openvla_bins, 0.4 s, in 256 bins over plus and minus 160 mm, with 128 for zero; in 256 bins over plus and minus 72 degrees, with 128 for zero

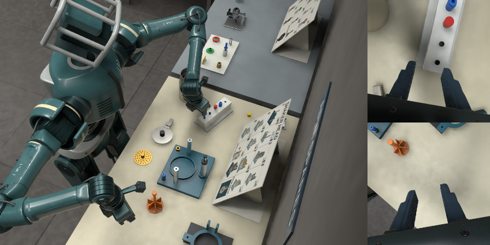R -169 270 1205, 19 47 86, 54 68 -50, 36. L 70 -52 1716, 20 39 90, 71 57 -40, 40. Base. Camera 2294, 3 -61 -79

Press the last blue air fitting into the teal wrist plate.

128 128 128 128 128 128 84 182 98 148 130 120 115 94 128 128 128
